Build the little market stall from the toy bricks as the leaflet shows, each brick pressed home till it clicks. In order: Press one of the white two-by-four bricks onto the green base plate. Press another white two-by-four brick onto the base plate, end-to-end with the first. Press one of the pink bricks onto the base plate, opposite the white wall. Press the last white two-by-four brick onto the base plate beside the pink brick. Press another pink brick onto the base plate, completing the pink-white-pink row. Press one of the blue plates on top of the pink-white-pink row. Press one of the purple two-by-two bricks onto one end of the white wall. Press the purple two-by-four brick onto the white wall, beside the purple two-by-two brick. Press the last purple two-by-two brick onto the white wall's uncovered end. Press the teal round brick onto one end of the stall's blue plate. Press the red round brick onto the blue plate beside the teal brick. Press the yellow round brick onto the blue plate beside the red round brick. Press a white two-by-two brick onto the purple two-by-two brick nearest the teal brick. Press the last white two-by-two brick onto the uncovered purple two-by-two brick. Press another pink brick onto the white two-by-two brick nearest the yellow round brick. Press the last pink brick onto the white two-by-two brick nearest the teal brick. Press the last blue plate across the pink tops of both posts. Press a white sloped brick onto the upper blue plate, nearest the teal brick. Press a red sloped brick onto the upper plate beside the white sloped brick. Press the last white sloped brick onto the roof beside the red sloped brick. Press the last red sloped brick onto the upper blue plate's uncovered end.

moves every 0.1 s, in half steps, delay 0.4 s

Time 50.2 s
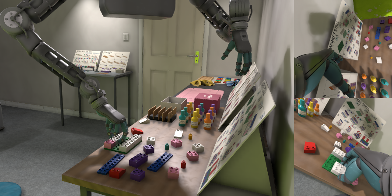C513 R472591473502600501591498458026t514525624i524565624m506565624r490543556e380485486 L587520501484588544470453583096t515512623i521394624m504394625r487393622e610481587

R498502501
hold
hold
hold
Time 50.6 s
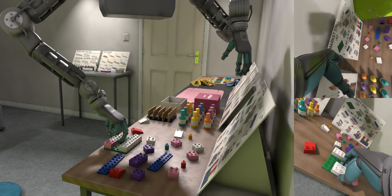C513 R472591473503600501591498458026t514525624i524565624m506565624r490543556e380485486 L587520501484588544470453583096t515512623i521394624m504394625r487393622e610481587

R498502501t503527491i498488496m500488495
R500500500t501510498i499496499m500496499
R500496500t500499500i500501500m500501500
R500492500t500497500i500503500m500503500
R498484501t500496500i500505500m500505500
R500478500t501494500i500509500m500508500r500498504
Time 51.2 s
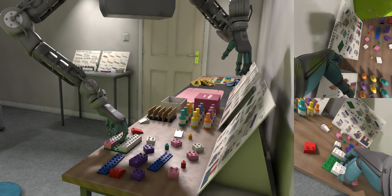C513 R472591473502600501591499458026t514525624i524565625m506565625r490543556e380484486 L587520501484588544470453583096t515512623i521394624m504394625r487393622e610481587

R500474500t501496500i500506500m500506500r500498506
R500474500t501499500r500498507
R500484500r500499505e494488489
R500494500t500501500r500500504
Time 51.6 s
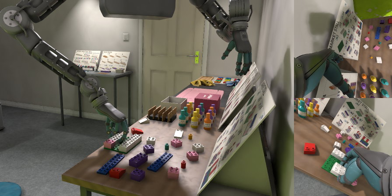C513 R472590473501600501591499458031t514522624i524568625m506568625r490543556e379483485 L587520501484588544470453583096t515512623i521394624m504394625r487393622e610481587

Rt500501500r500500502
Ri500500501
R500500500t500494500i500507501m500507500
R510496500500502500500t500492500i500508500m500508500
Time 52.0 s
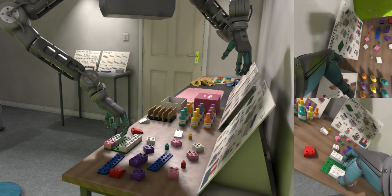C513 R471584473501600501591499458042t515518624i524574625m506575625r490540564e377481484 L587520501484588544470453583096t515512623i521394624m504394625r487393622e610481587

R524492499500506500500
R552492498500514500500
R574494497500522500500i500501500
R602498496500530500500
